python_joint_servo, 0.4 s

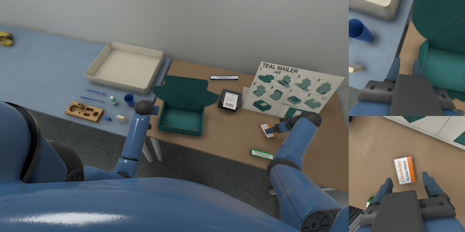R joints 31 29 59 12 -81 -59, 574 -464 861, 21 11 -97, 45 -89 0, 81. L joints 1 -3 106 -5 -73 3, 525 241 904, 50 9 -86, 8 -100 -5, 36. Torso joints 763. Base. Camera 95 14 1671, 48 11 -87, 22 -98 0
right.servo_j([0.549, 0.502, 1.033, 0.208, -1.409, -1.038])
right.gripper.move(0.081)
left.servo_j([0.020, -0.058, 1.855, -0.079, -1.275, 0.046])
left.gripper.move(0.036)
torso.move(0.763)
base.move(0.000, 0.000, 0.000)

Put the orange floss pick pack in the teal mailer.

right.servo_j([0.545, 0.505, 0.956, 0.211, -1.337, -1.050])
